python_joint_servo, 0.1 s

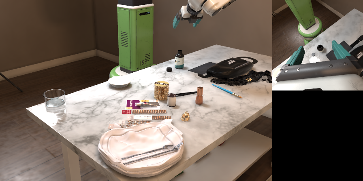R joints -23 58 124 105 -91 -91 -62, 416 -140 905, -63 36 -69, 50 87 0, 94. Torso joints 560. Camera 1327 -1315 1209, -67 62 -41, 68 73 -1
arm.servo_j([-0.403, 1.017, 2.157, 1.829, -1.583, -1.597, -1.081])
arm.gripper.move(0.094)
torso.move(0.560)

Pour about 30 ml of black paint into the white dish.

arm.servo_j([-0.396, 1.027, 2.160, 1.837, -1.593, -1.587, -1.087])
torso.move(0.550)
